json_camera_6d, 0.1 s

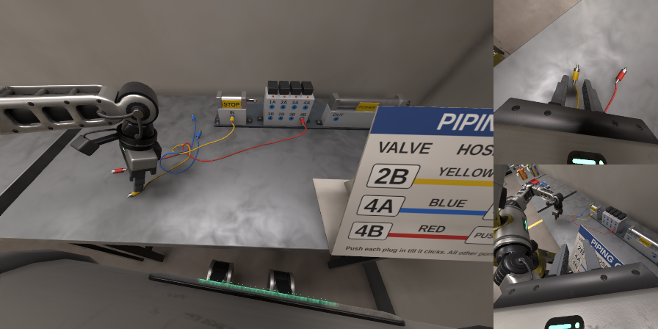R 362 -74 55, -78 -6 62, 47 -71 53, 28. L -279 44 415, -39 75 54, -59 -65 48, 28. Base. Head 8 53. Camera 402, 0 -60 -80
{"right": {"position": [0.362, -0.074, 0.055], "rotation": [-0.412, -0.703, -0.579, 0.470, -0.709, 0.526], "gripper": 0.028}, "left": {"position": [-0.279, 0.044, 0.415], "rotation": [-0.707, 0.133, -0.694, -0.591, -0.649, 0.478], "gripper": 0.028}, "base": [0.000, 0.000, 0.000], "head": [0.142, 0.931]}

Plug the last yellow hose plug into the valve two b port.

{"right": {"position": [0.362, -0.074, 0.055], "rotation": [-0.412, -0.703, -0.579, 0.470, -0.709, 0.526], "gripper": 0.028}, "left": {"position": [-0.287, 0.060, 0.425], "rotation": [-0.712, 0.128, -0.691, -0.584, -0.654, 0.481], "gripper": 0.028}, "base": [0.000, 0.000, 0.000], "head": [0.141, 0.930]}
